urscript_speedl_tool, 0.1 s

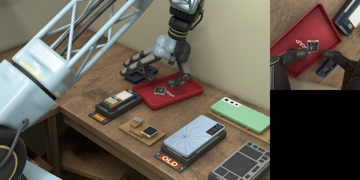R 99 764 1260, -23 97 3, -96 -23 15, 33, tips 0 -30 158, 30 125 157, 0 27 160, -30 124 157. Camera 806, 1 53 85, 100 -2 0

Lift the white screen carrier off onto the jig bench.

speedl(in_tool([0.040, 0.072, -0.096, 0.04, 0.01, 0.27]), a=5)
rq_move(199)
set_thumb([0.000, 0.000, 0.000])
set_index([0.000, 0.000, 0.000])
set_middle([0.000, 0.000, 0.000])
set_ring([0.000, 0.000, 0.000])
